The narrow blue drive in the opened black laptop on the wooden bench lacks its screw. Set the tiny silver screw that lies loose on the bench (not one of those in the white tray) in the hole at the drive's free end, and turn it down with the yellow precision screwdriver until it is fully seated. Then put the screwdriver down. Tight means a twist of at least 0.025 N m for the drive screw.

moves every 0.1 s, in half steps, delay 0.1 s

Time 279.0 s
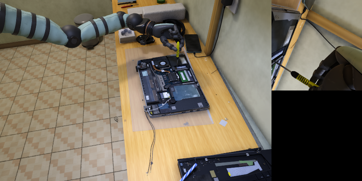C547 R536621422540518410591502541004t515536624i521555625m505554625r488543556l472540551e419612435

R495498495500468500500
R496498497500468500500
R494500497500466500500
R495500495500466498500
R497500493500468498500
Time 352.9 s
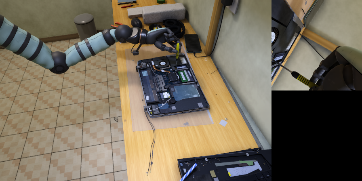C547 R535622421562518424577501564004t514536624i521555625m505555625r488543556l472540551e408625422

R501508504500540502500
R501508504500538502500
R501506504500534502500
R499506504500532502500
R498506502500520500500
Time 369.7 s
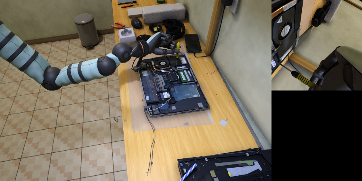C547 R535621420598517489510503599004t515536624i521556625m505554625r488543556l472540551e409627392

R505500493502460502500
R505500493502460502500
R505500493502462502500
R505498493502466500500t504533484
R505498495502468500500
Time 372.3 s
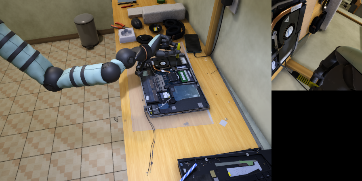C547 R535622420598518490510502599004t514536624i521555625m505555625r488543556l472540551e406629395

R497506508500540500500
R499506508500540500500t507533484
R499506508500540502500
R499506508498540502500
R499506508498542500500
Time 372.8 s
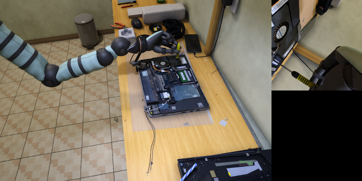C547 R535622421588518455545501589004t515536624i521555625m505555625r488543556l472540551e401632407

R501506508500542500500
R501506506500540502500
R501508506500540502500
R501508506500540502500
R501508508500540502500
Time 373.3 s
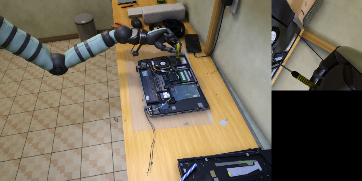C547 R535622421565518427575501567004t515536624i521555625m505555625r488543556l472540551e408625422

R501508506500540502500
R501508504500538502500
R501508504500536502500
R501506504500532502500
R497506504500520502500
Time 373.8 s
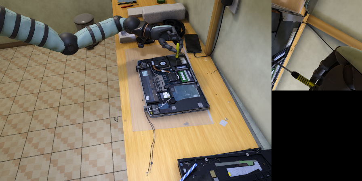C547 R536622422537518409593501538004t514536624i521555625m505555625r488543556l472540551e422607438

R496506499
hold
hold
R500500498
R501496496500498500500
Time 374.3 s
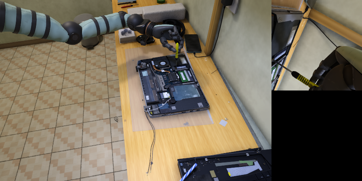C547 R535622422531518407595502532004t515536624i521555625m505555625r488543556l472540551e424604439

R501496496500488500500
R498496498500476500500
R495498495500470500500
R493500495500464500500
R495500495500462500500
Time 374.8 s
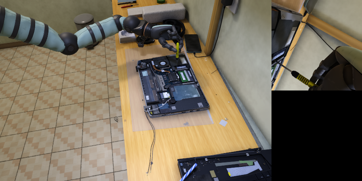C547 R536621422548519414587502549004t515536624i521556625m505554625r488543556l472540551e414619429

R495500495500462500500
R497498495500460498500
R497500493500460498500
R497502493500460500500
R499500494500460500500
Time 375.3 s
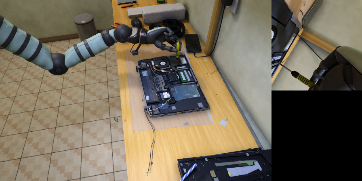C547 R535621421576518437564502577004t515536624i521556625m505554625r488543556l472540551e403630413

R499500494500462498500
R499502492500462500500
R499502494500460500500
R501500492502460500500
R501502492502460500500
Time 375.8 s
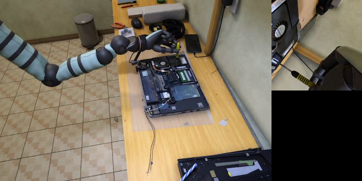C547 R535621421593517468532503595004t515536624i521556625m505554625r488543556l472540551e403631400

R503502492502460500500
R503502492502460502500
R505500493502460502500
R505500491502460500500
R505500491502460500500
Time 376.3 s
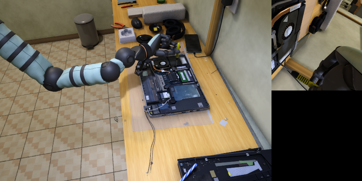C547 R535621420598518504496503600004t515536624i521556625m505554625r488543556l472540551e415623387

R503500492500462502500
R505498495500464502500
R505498495502468502500t504533484
R503496496502480502500
hold
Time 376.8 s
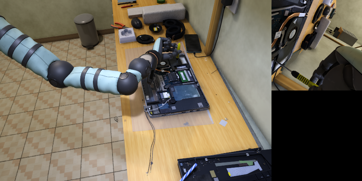C547 R536621420592518535464502593004t515536624i521555625m505555625r488543556l472540551e430606377

hold
hold
hold
R500502500
R498506500
